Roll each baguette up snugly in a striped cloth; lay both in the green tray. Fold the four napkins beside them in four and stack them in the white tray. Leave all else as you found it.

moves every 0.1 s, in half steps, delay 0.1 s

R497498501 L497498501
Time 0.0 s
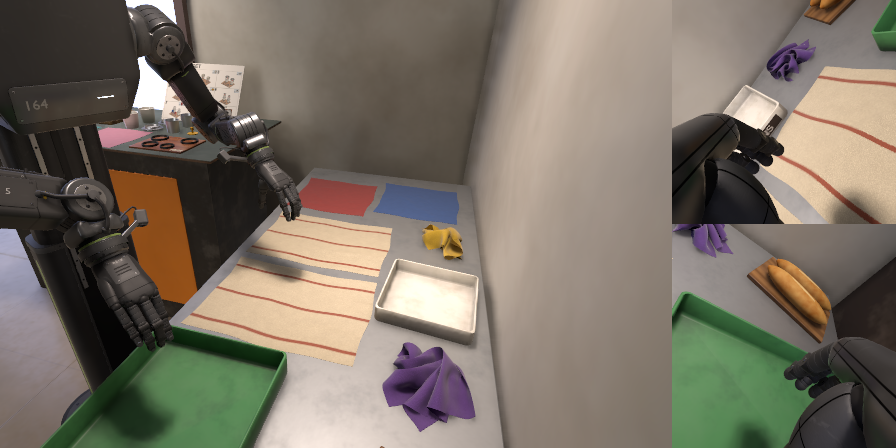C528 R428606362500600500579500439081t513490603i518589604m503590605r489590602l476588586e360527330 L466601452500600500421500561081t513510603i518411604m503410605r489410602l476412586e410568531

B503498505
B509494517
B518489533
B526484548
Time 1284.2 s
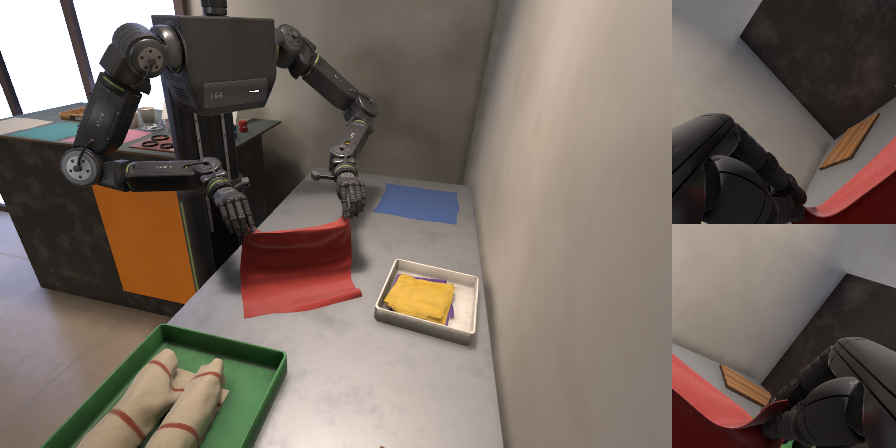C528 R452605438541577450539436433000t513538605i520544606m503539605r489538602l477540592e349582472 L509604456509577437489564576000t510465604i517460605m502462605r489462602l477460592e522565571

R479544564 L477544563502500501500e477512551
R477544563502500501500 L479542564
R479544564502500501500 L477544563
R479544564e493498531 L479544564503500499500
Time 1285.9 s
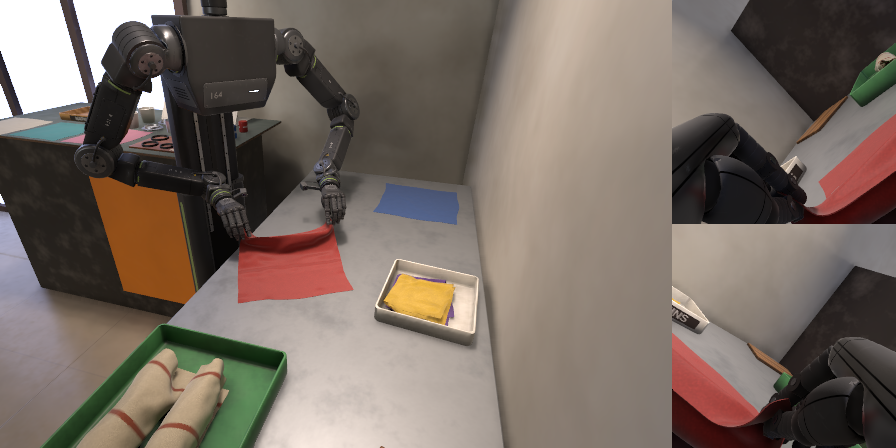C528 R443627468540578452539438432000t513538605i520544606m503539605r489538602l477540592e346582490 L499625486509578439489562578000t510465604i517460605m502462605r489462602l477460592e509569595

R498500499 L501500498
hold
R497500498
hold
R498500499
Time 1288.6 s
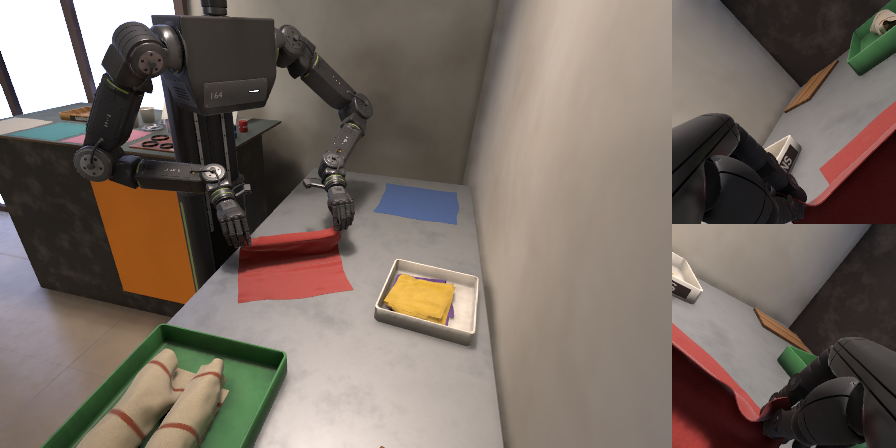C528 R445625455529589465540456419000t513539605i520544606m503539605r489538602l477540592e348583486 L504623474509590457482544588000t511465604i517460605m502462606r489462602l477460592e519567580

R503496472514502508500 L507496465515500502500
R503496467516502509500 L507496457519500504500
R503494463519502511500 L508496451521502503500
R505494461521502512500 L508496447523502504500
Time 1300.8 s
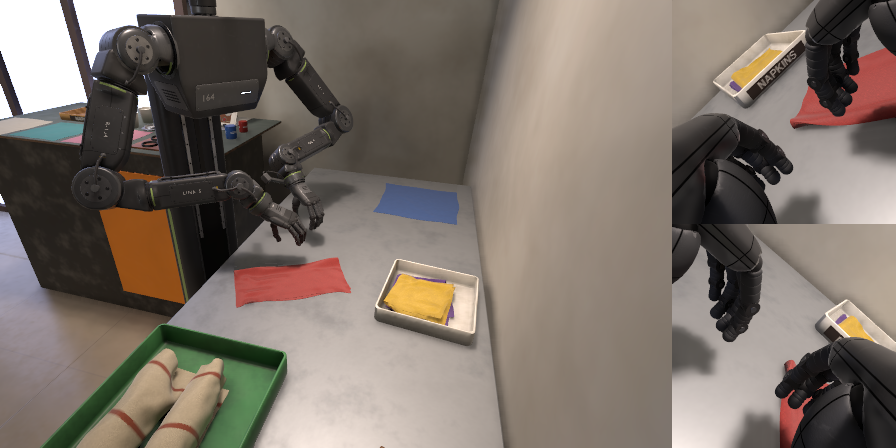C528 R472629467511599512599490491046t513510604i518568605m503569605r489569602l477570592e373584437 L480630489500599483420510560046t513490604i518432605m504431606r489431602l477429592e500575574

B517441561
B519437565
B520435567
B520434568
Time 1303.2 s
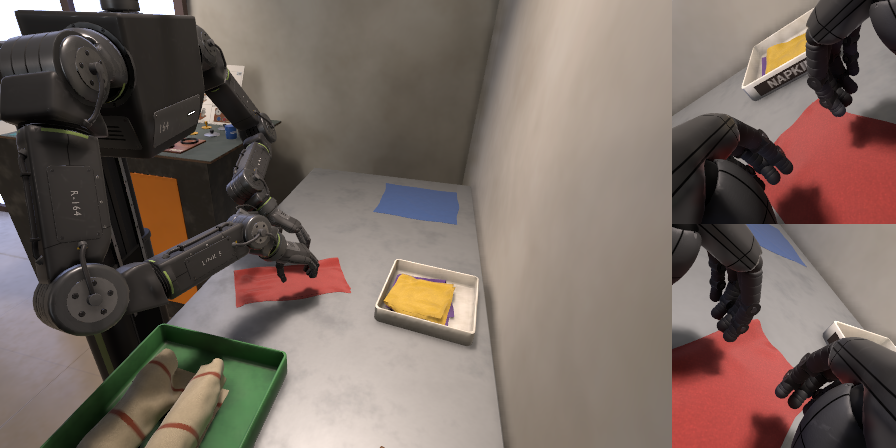C528 R480631430501599516586491550046t513510604i518568605m503569605r489569602l477570592e415584350 L474632452508599486400509504046t513490604i518432605m504431606r489431602l477429592e442575534

R497540498498500511500 L496538500499500509500
R498534499 L497534501499500506500
R498528499 L497528501
R498524499 L497524501
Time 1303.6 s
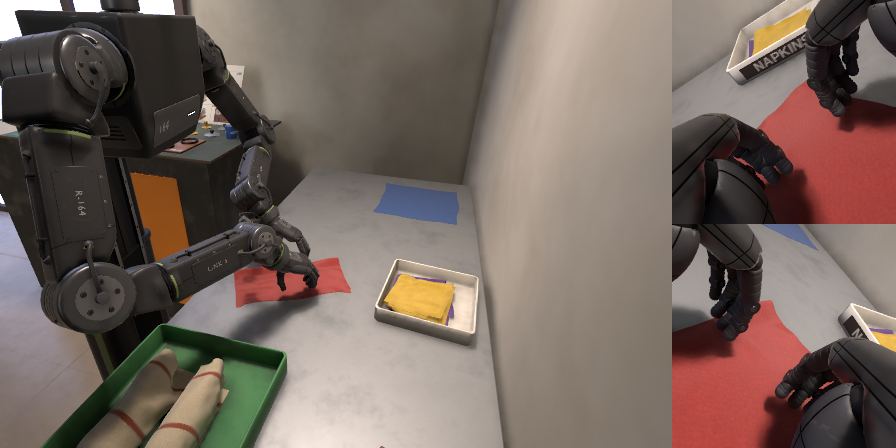C528 R479638430495599515587497550046t513510604i518568605m503569605r489569602l477570592e417585352 L474638452503599485400503504046t513490604i518432605m504431606r489431602l477429592e441576533

R497520501 L497520501
R497516501 L498514499
R498510499 L498510499
hold
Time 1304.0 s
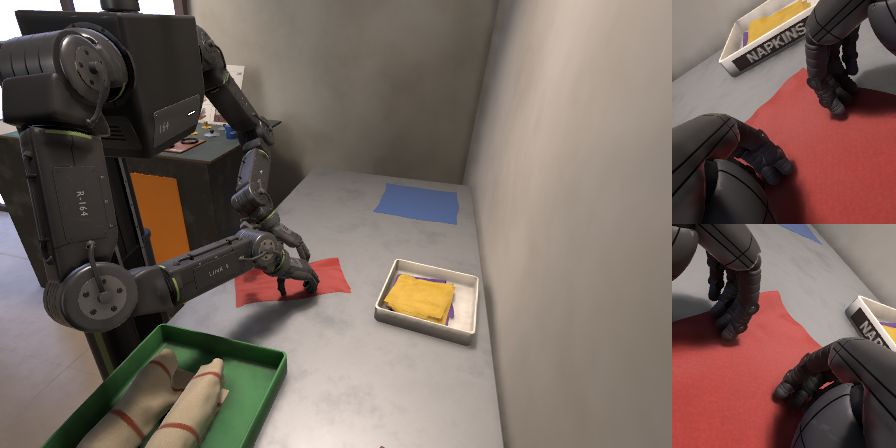C528 R479642430494599515587497550046t513510604i518568605m503569605r489569602l477570592e417586353 L474642452502599485400503504046t513490604i518432605m504431605r489431602l477429592e441577533

Rt500501500
hold
Rm500500501 Lm500501500
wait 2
Rt500506500i500495500m500495500r500495500l500494500 Lt500495500i500505500m500505500r500505500l500504500
hold
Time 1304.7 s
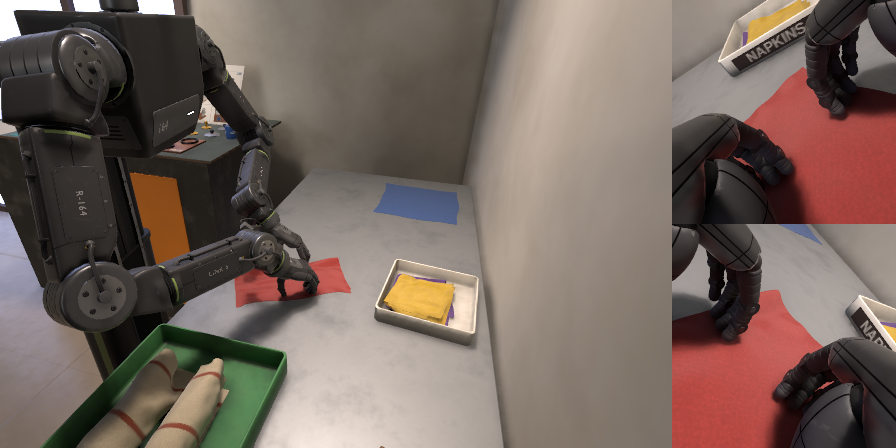C528 R479642430495599515587497550046t513510604i518568605m504569605r489569602l477570592e417586353 L474642452502599485400503504046t512490604i518432605m504431605r489431602l477429592e441577532

Ri500495500m500495500r500495500l500495500 Lt500495500i500505500r500505500l500504500
Rt499504500i500495500m500495500r500495500l500495500 Lt500496500i500505500m500504500r500505500l500504500
Rt499504500i500495500r500495500l500495500 Lt500496500i500506500m500504500r500505500l500504500
Ri500495500m499496500r500495500l500495500 Lt500496500i500506500m500504500r500505500l500504500
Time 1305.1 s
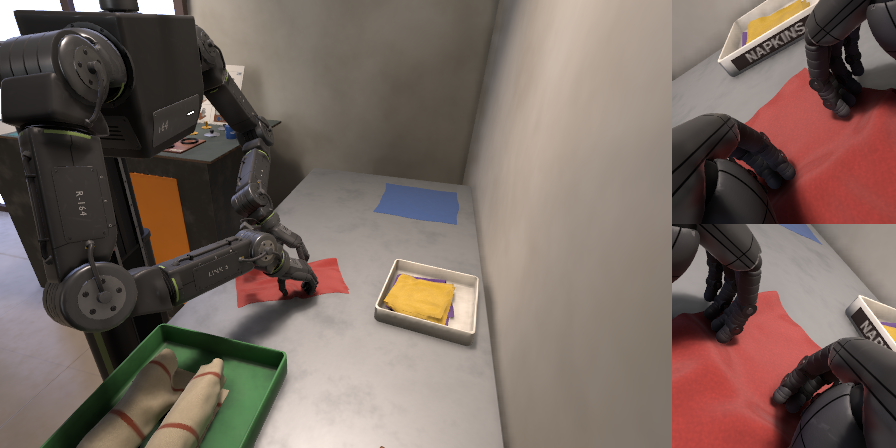C528 R479642430495599515587497550036t513515604i518562605m504564605r489563602l477563592e417586353 L474642452502599484400502504037t513486604i518438606m504436605r489437602l477435592e441577532

Rt500504500i500495500m499496500r500495500l500495500 Lt500496500i500506500m499504501r500505500l500504500
Rt500504500i500495500m500496500r500495500l500495500 Lt500496500i500506500m499504501r500505500l500504500
Rt500504500i500495500m500496500r500495500l500495500 Lt500496500i500506499m499504500r500505500l500504500
Rt499504500i500495500m500496500r500495500l500495500 Lt500496500i500507499m500505500r500505500l500505500
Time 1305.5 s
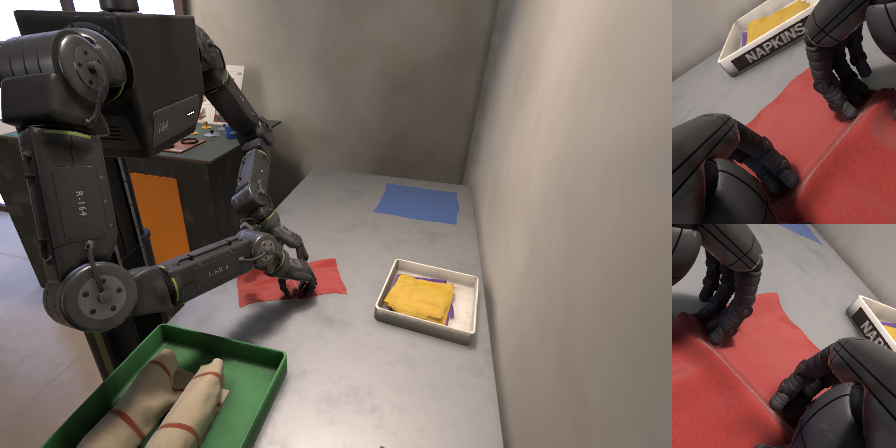C528 R479642430495599515587497550027t513518604i518555605m504559605r490557602l477557592e417586353 L474642452502599484400503504028t513483604i518445606m504440605r489444602l477440592e441577532

Rt499504500i500495500m500496501r500495500l500495500 Lt499495500i500506500r500505500l500505500
Rt499504500i500495500m500496501r500495500l500495500 Lm500504500r500505500l500505500
Rt500504500i500495500m500496500r500495500l500495500 Lt499495500i500505500m500504500r500505500l500506500
Rt500504500i500495500m499496500r500495500l500495500 Lt500495500i500507500m499504501r500505500l500506500
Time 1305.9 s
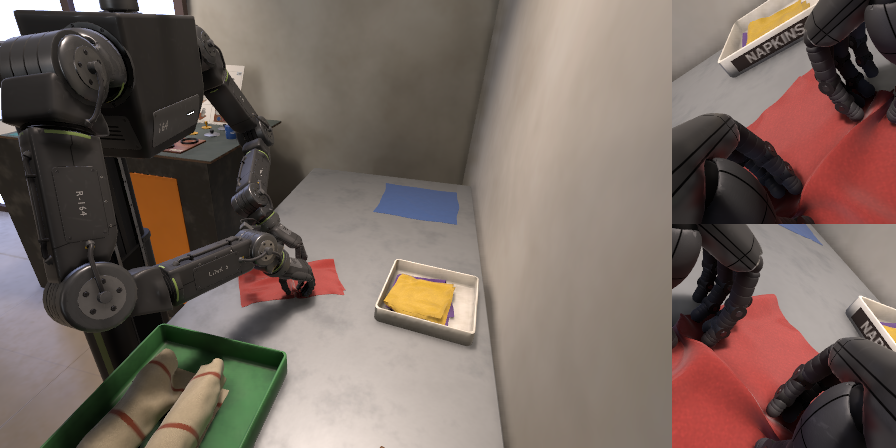C528 R479642430495599515587497550017t513522604i518549605m504555605r490551602l477550592e417586353 L474642452502599484400503504018t513479604i518451606m504445605r489450602l477446592e441577532

Rt500504500i500494500m499496500r500495500l500495500 Lt500494500i500507499m499504500r500506500l500506500
Rt500505500i500494499m500496500r500495500l500495500 Lt500494500i500507498m500504500r500506500l500506500
Rt500505500i500493498m500496500r500494500l500495500 Lt499494500i500506498m500505500r500506500l500506500
Rt500505500m500496501r500494500l500496500 Lt499493500r500505500l500506500
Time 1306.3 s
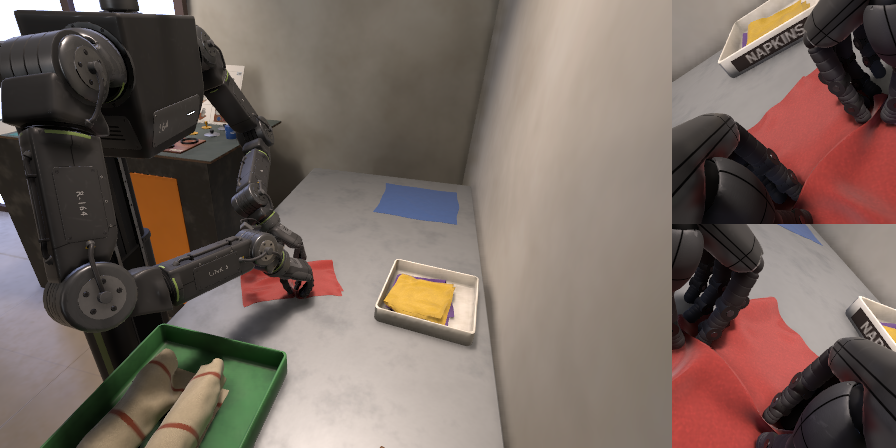C528 R479642430495599515587497550007t513526604i518543606m503550605r490545602l477544592e417586353 L474642452502599484400503504008t513474605i518458605m503449605r489457603l477454592e441577532

Rt500507500m500496501r500494500 Lt499493499m500505500
Rt500508499m500496500 Lt499497499m500505500
Rt499503499m500495500 Lm500505500
Rt500510497i499497499m500498499 Lt500490497i499501499m500501499r501500499
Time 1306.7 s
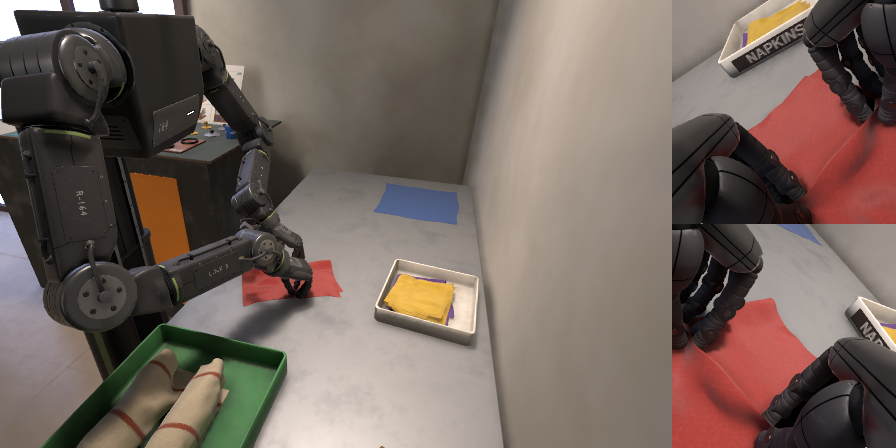C528 R479641430495599515587497550004t513528606i518541605m504546606r489539603l476540592e417586353 L474642452502599484400503504004t513472606i518459605m504453605r489461603l477459592e441577532

Rt501519493i499493497m500496497 Lt501481494i498505498m500503498
Rt502527489i498488495m500494497 Lt502473489i498510495m500505497r500499500
Rt502528488i498487494m500493497 Lt502473488i499512494
R499506497
Rt502527488m501493497
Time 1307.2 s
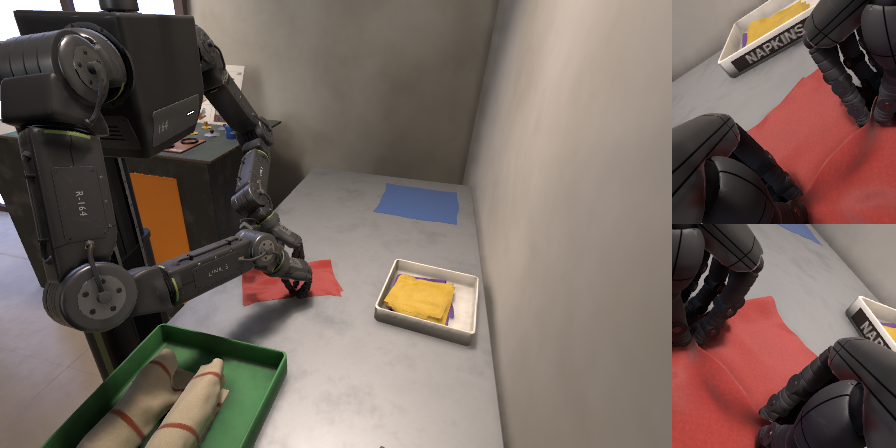C528 R479642430495599515587497550000t514531605i521541605m503545605r489538603l476540592e417586353 L474642452502599484400503504001t512469605i515458605m503454605r489461602l477460592e441577532

Rt502527488
hold
hold
Ri496485493
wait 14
R499502497 L500502504
R499496497 L500496504
R499488497 L500488504t504475489e509494505
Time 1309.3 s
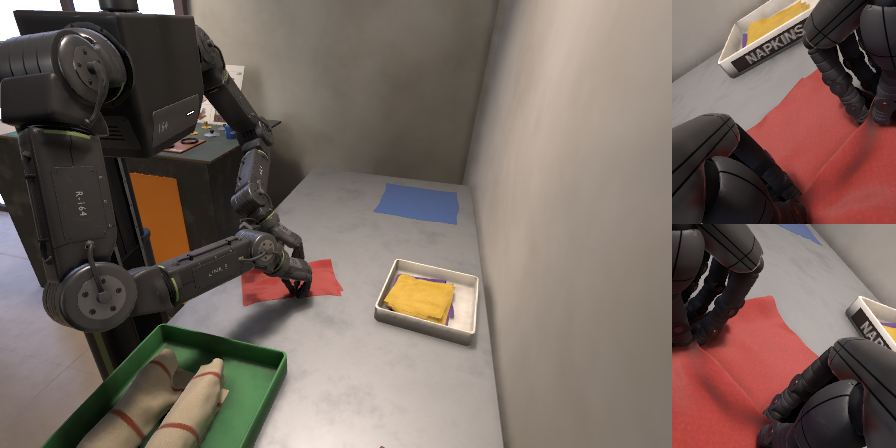C528 R479642430495599516587497550000t513532605i518543606m504545605r489538603l476540592e417586353 L474641452502599484400503504000t511469604i514457605m503454605r489461602l477460592e441577532

R499478497 L498480503
R498468499 L497470501
R498464499 L497466501
R497466501 L497466501i502515494r500501500
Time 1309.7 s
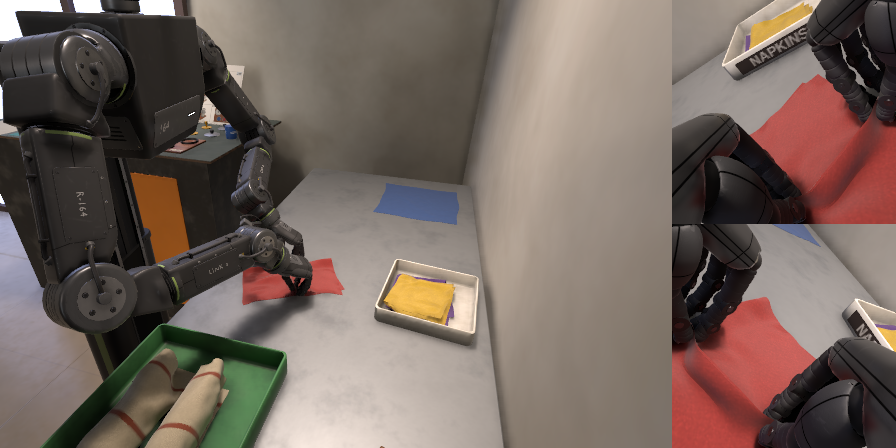C528 R479639430495599515587497550000t513532605i518543606m504545605r489538603l476540592e417585352 L474639452502599484400503504000t511467604i514456605m503456604r489461602l477460592e442576533

R498468499 L497468501
R498474499 L498474499
R500480500 L498480499m500504498
hold
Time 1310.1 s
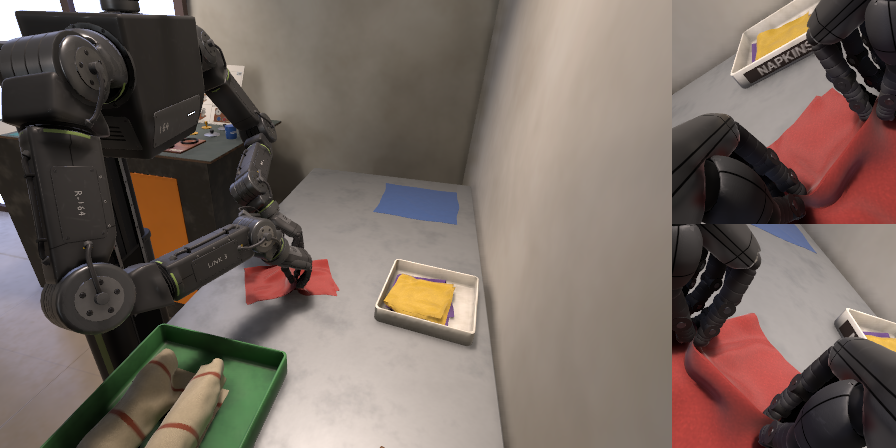C528 R479633430495599515587497550000t513532605i518543606m504545605r489538603l476540592e417585351 L474633452502599485400503504000t513465604i519456606m503456604r489461602l477460592e442575535

hold
hold
hold
R498492499 L500492500
R498484499 L500484500
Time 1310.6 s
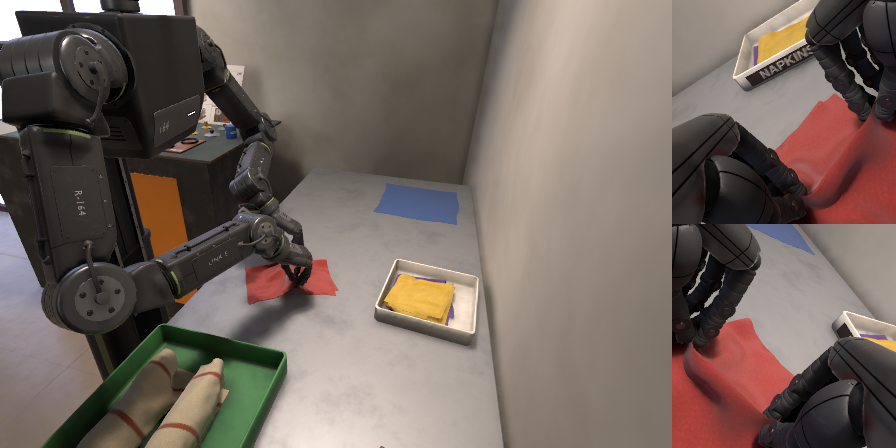C528 R479632430495599515587497550000t513532605i518543606m504545605r489538603l476540592e417585351 L474632452502599485400503504000t513465604i519457606m503456604r489461602l477460592e442575535

R498468499500502496500 L502468501500502496500
R500456500501504494500 L502456501501502494500
R502440501501504491500 L506440501502504489500e514484508
R506428501502504489500 L511428502503504488500e490496508
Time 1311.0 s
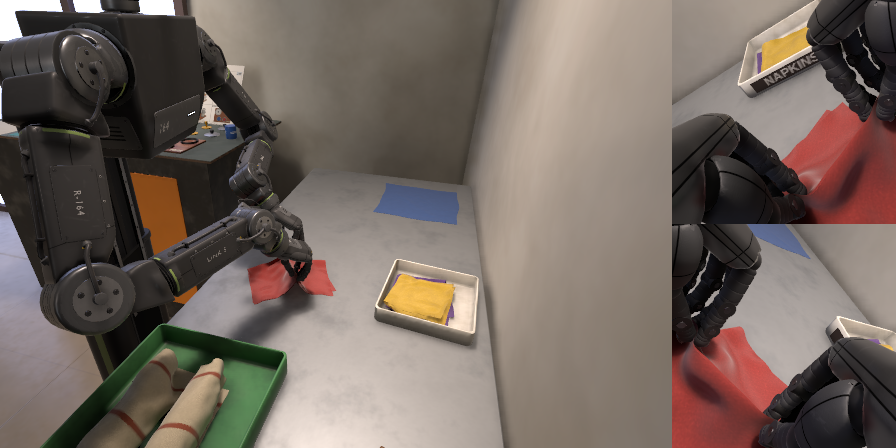C528 R479628430496599515587495549000t513532605i518543606m504545605r489538603l476540592e417584350 L474628452503599485400504505000t513465604i519457606m503456604r489461602l477460592e443574536

R513420501504506486500 L518420501504506486500e460514504
R520418502505508484500 L526418504502506485500e439526501
R527420502504512481500 L535420507503508483500e456520500
R534422501502512480500 L544424508503508479500e485504503
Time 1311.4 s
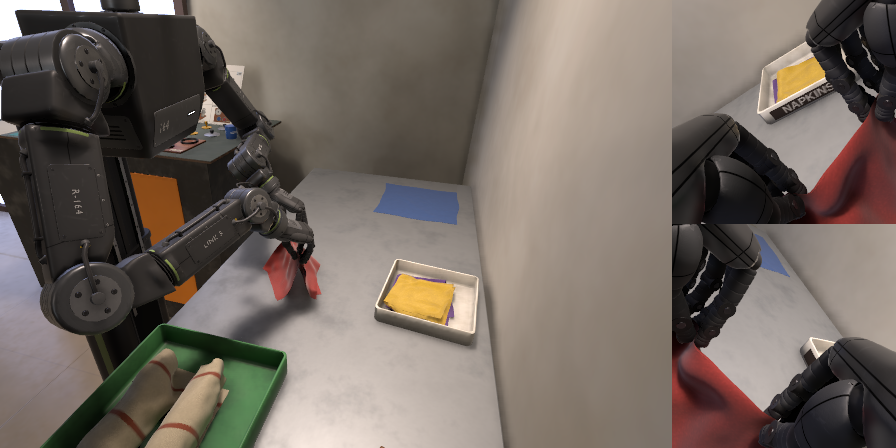C528 R482615430504598517588489546000t513532605i518543606m504545605r489538603l476540592e418584349 L477615453510598486401511508000t513465604i519457606m503456604r489461602l477460592e439575536

R543428502503514479500 L554428506503510479500
R549434499503514479500 L560434505502510478500
R555440498503516479500 L566440502502512478500
R559446495503516479500e531502518 L568446498502512478500
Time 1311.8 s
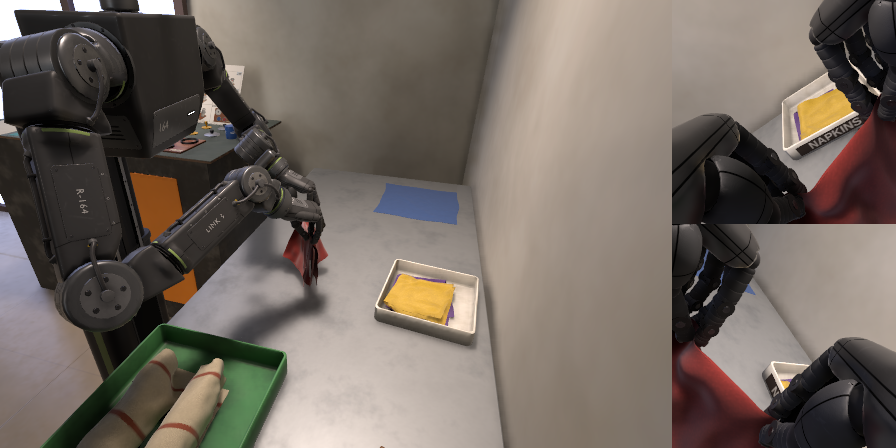C528 R489603430516597518589478539000t513532605i518543606m504545605r489538603l476540592e421584352 L486603454520597487403522514000t513465604i519457606m503456604r489461602l477460592e439574537

R561452494501516479500 L574452497502514478500
R563458491501514479500 L577456495501514479500
R567460489501514479500 L581460492501514479500
R568462487501514479500 L582462490501514479500
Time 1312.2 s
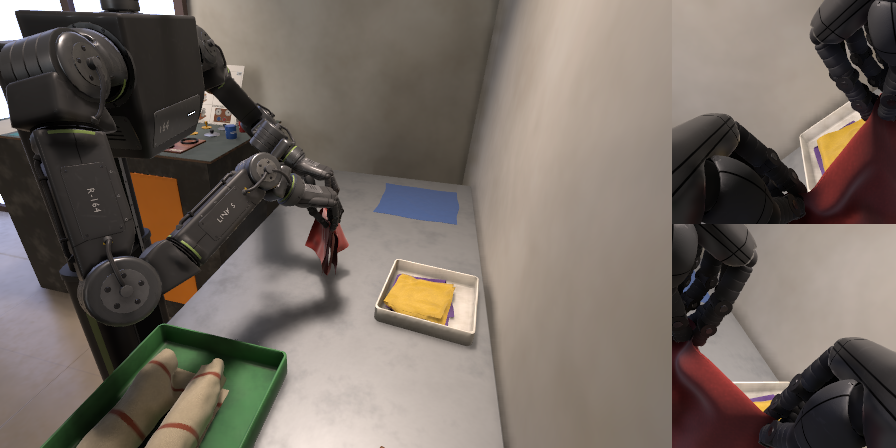C528 R500595430529594517589467531000t513532605i518543606m504545605r489538603l476540592e426585355 L499595453531594485408533521000t513465604i519457606m503456604r489461602l477460592e445571538

R569464485501516479500 L583466486501516479500e539476497
R567466484499516478500 L584466484499516478500e540476496
R567470481499516478500 L583470482499516478500
R566474479499518478500 L582472479497516477500
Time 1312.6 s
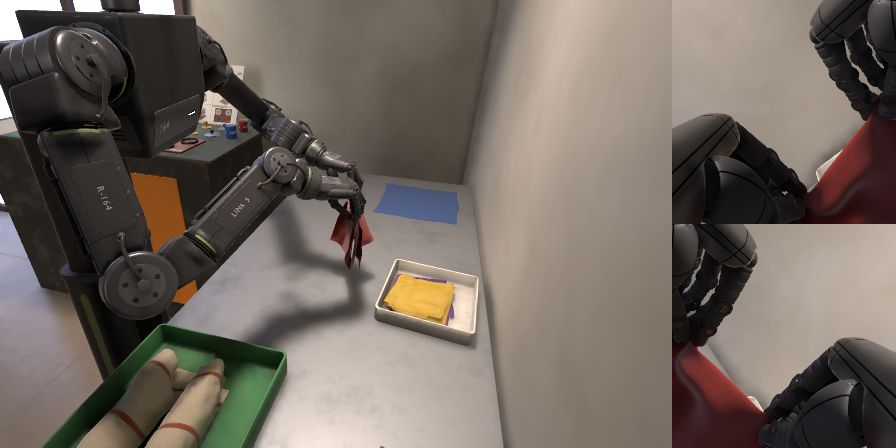C528 R512588427541590514587457523000t513532605i518543606m504545605r489538603l476540592e431585359 L513589451540590483415543529000t512465604i519457606m503456604r489461602l477460592e451567537

R568476475497518477500 L582476474497518477500
R567476472497518477500 L582476472496518479500
R565478473497518477500 L582478472496518479500
R560480473496518479500 L577480471496518479500
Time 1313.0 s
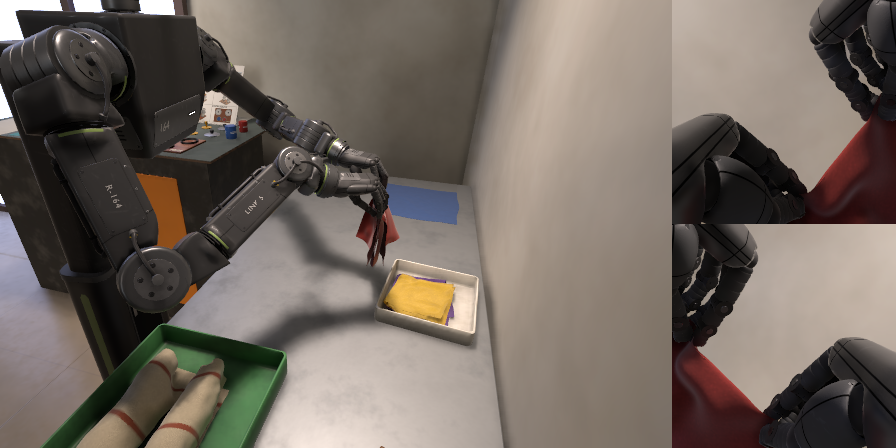C528 R524584423553585508583447515000t513532605i518543606m504545605r489538603l476540592e434585363 L528584447549584477424554537000t512465604i519457606m503456604r489461602l477460592e457565534

R554482476497516482500e520496517 L568482475497516482500
R544484480497512485500 L556484480496514484500
R532488484498510487500 L541490485498510487500
R520492489 L528492488498506492500
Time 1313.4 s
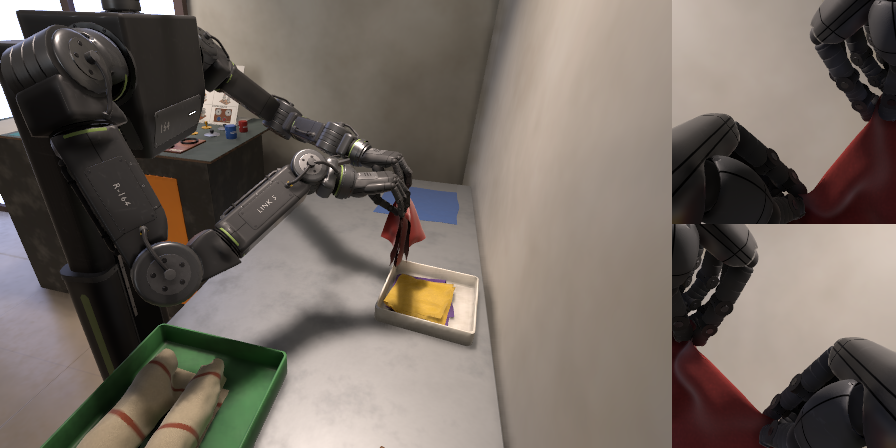C528 R535581419562579502578438508000t513532605i518543606m504545605r489538603l476540592e437584366 L540581442555579471434562542000t512465604i519457606m503456604r489461602l477460592e462564530

R511494493499504495500
hold
L500500500
L500500500501500498500
